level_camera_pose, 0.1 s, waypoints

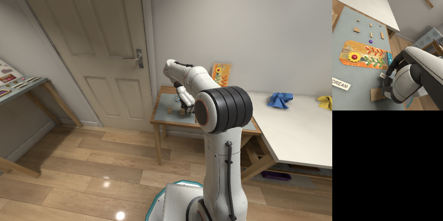R 151 506 523, 0 100 1, 78 0 -62, 0, tips 24 50 155, 26 80 157, 9 64 92, -15 60 81, -31 59 74. Base. Camera 536, 0 69 73, 100 0 0
R538627381500600501578500438000t500500500i500500500m500500500r500500500l500500500 B500500500

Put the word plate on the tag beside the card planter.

R551628370500600499519499402000t501505498i501495498l501500500
